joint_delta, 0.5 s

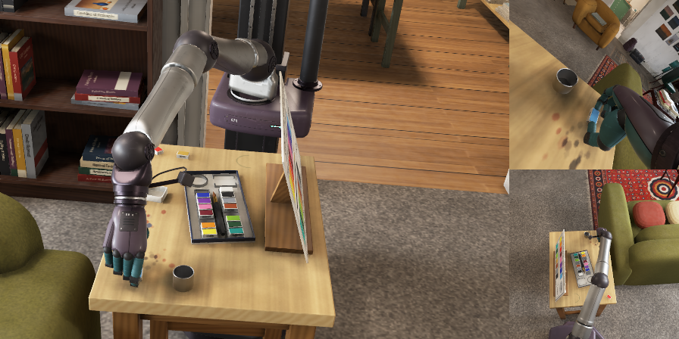R joints 18 69 19 35 -2 43 -27, 820 -110 0, 0 0 -100, 98 19 0, 14, tips 17 25 106, 17 66 107, 6 43 72, -10 40 64, -21 39 58. Torso joints 547. Base. Camera 1713 166 818, -85 -7 -52, -13 99 9

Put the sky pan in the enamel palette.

R558437572594519525363486t500508498i501491497m500500494r500500495l501500497 B500500500
